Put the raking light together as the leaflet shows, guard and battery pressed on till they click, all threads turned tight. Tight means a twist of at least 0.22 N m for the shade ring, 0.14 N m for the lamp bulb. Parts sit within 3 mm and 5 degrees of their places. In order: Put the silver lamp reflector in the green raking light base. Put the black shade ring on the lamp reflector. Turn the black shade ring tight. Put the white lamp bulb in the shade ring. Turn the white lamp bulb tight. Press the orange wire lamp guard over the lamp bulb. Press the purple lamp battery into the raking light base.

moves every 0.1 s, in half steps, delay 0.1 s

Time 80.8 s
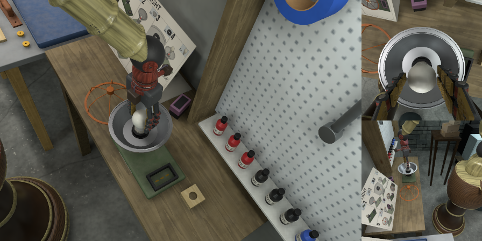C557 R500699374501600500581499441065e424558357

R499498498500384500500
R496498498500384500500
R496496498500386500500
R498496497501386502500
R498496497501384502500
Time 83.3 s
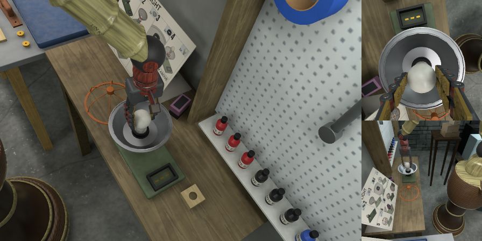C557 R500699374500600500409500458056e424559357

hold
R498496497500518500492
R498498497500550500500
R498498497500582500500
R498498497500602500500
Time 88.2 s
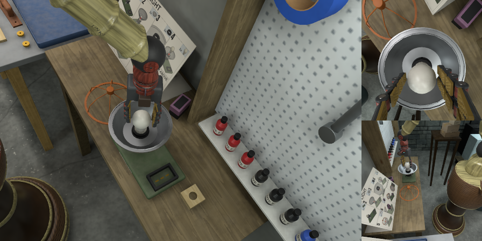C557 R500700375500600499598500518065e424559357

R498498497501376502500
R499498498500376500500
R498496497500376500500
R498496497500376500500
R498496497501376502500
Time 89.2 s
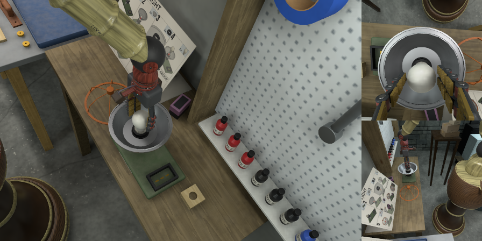C557 R500700374500600499427501568065e424559357

R498496497500406500485
R498496497500444500500
R499498498500478500500
hold
hold
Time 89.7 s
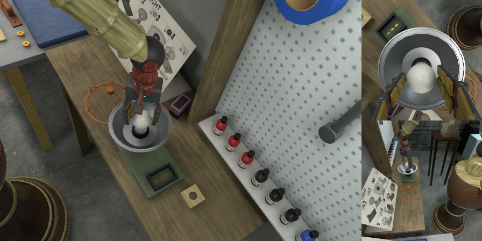C557 R500700374500600499400500508064e424559357

hold
R496496498
hold
R496496498500506500492
R496496498500536500500
R496496498500570500500
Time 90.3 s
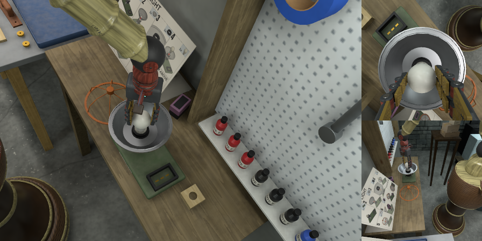C557 R500700374500600499400501510055e424559357

R496496498502598499500
R496496498502614499500
R496496498500620500500
R496496498500622500500
R496496498499622498500
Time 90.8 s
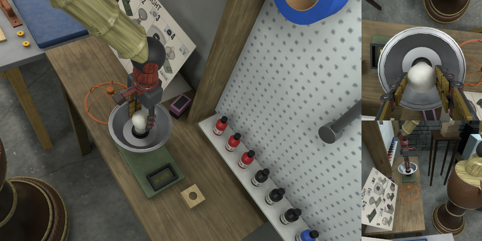C557 R500700374500600500440500580055e424559357

R496496498499622498500
R496496498499620498500
R496496498500620500500
R497496499498622501500
R497496499498622501500
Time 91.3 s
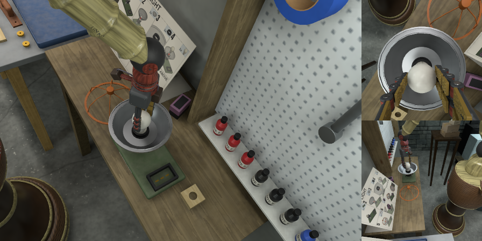C557 R500700374500600500540500591055e424559357

R497496499500622500500
R497496499498620501500
R497496499498610501500
R497496499500596500500
R497496499500580500500
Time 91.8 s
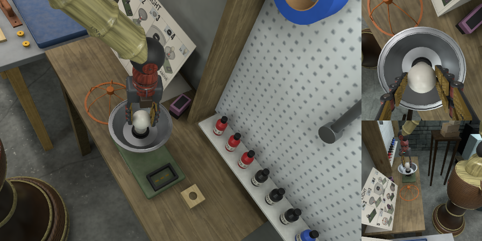C557 R500700374501600500599500511055e424559357

R497496499500566500500
R497496499500550500500
R497496499500540500500
R497496499500530500500
R497496499500524500500
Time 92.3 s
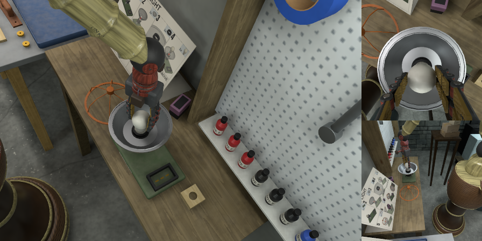C557 R500700374500600500591500458055e424559357

hold
hold
R497496499500504500500
hold
hold
R497496499500504500510
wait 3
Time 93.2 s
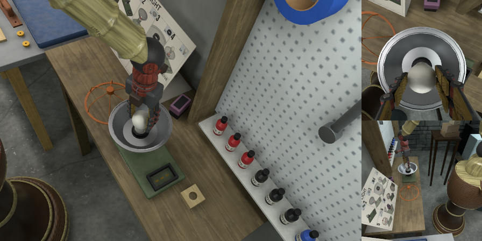C557 R500700374500600500587500450055e424559357

hold
hold
hold
hold
R500480496
R498462497
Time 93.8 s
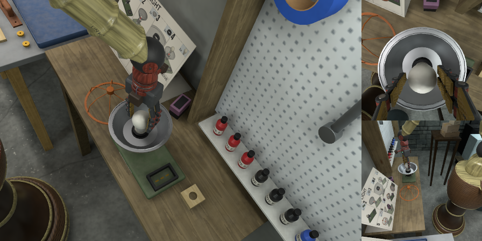C557 R500700375500600500586500448065e424559357

R499450498
R494454502
R491452515500496500500
R480452532500490500475
R469456551500486500500
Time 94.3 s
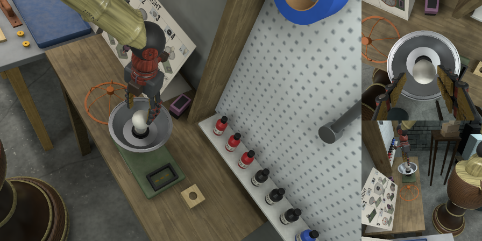C557 R499689377501600500587499450065e419554357

R455470567500482500500
R444498579501480502500
R437524583501478502500
R434550583501476502500
R436562582501474502500
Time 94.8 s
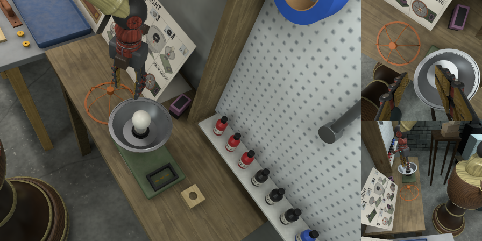C557 R486688396501600499594499465053e412551364

R438568573501476502500
R444566565502478499500
R453560552503482501500
R462550541503486501500
R476536525503490501500
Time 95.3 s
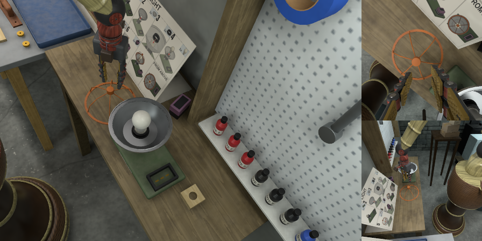C557 R472705413500600499599500484040e412557376

R484526513
R495512503
R496506500
hold
hold
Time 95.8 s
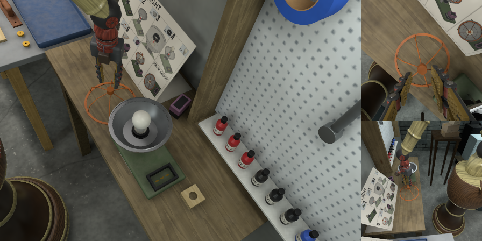C557 R470710417500600500599500487040e413560380

hold
R500508496
R501520494
R500532496
R501534497
R498532497
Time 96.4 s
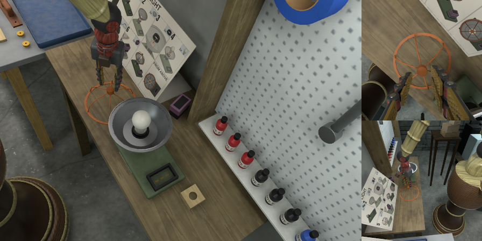C557 R470714416500600500599500487040e415563381

R498526497
R498518497
R498514497
hold
hold
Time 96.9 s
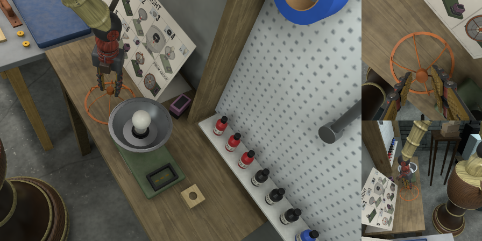C557 R470722416500600500599500487040e418567383

hold
R498496497500500500474
hold
hold
R499496498
hold
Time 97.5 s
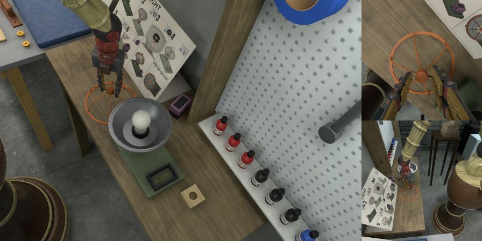C557 R470722416500600500599500487039e418568383

hold
hold
hold
hold
hold
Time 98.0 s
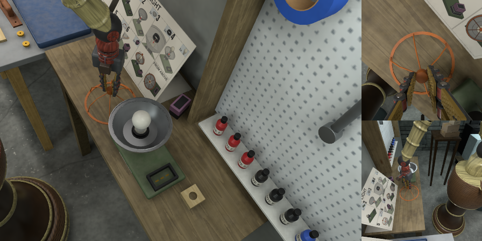C557 R470722416500600500599500487024e418568383

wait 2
R499478498
R498456501502502499500
R494426506502506499500
R489408509500512500500
R492388517500516500500
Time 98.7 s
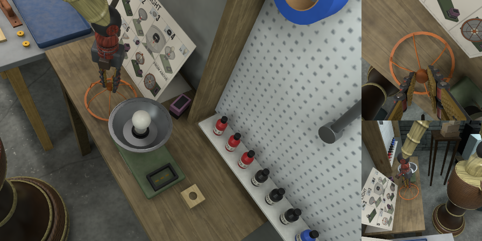C557 R470715417500600500599500486024e415563381

R492378517498520501500
R500372507498520501500
R510374489498520501500
R526386462499520503500
R541400438501520502500
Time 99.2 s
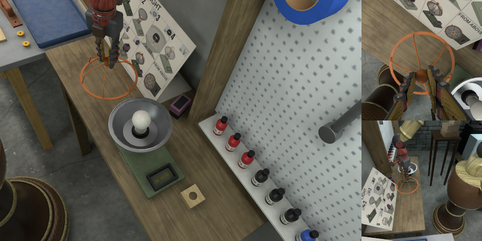C557 R469685419501600500595499470024e402548374

R554420418501520502500
R562438405498520501500
R569462396497520499500
R569482393497520499500
R564508397499520498500
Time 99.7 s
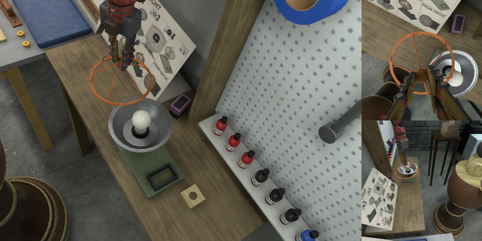C557 R483667399500600500589500453024e401542363

R560524404499520498500
R548536419499516498500
R538536437499512498500
R524536456
R513532472499504498500
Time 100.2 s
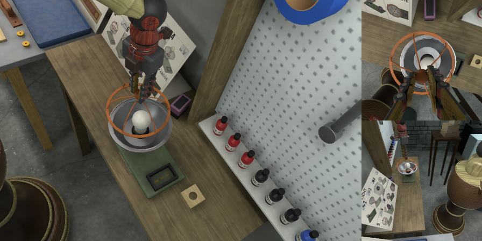C557 R498673378500600501580501441024e411547356

R504530488
R500526496
R499518498
R499508498
hold
